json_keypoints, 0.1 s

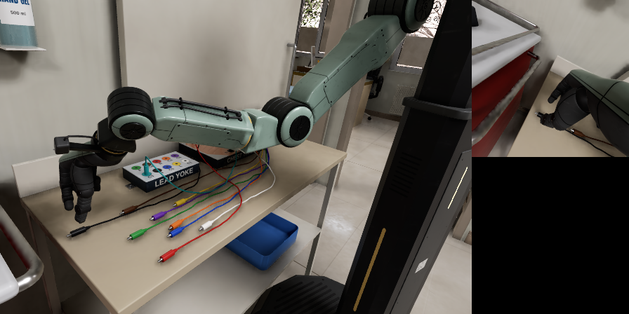R 197 743 67, -6 20 -98, 96 29 0, 19, tips 19 31 150, 20 84 152, 8 53 90, -13 49 80. Base. Camera -378 748 424, 76 -51 -40, -52 -85 9
{"arm": {"points": [204.1, 719.4, 184.0, 178.5, 737.8, 66.6, 215.8, 749.0, 66.6], "thumb": [19.1, 30.5, 150.0], "index": [19.7, 84.5, 151.8], "middle": [8.2, 52.6, 89.6], "ring": [-13.4, 48.6, 79.6]}, "base": [0.0, 0.0, 0.000]}

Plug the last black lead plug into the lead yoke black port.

{"arm": {"points": [204.2, 719.4, 183.9, 152.3, 729.9, 66.4, 242.2, 756.8, 66.6], "thumb": [19.2, -10.5, 148.0], "index": [19.7, 123.5, 148.8], "middle": [8.1, 52.7, 89.0], "ring": [-13.5, 48.3, 78.8]}, "base": [0.2, 0.0, 0.000]}
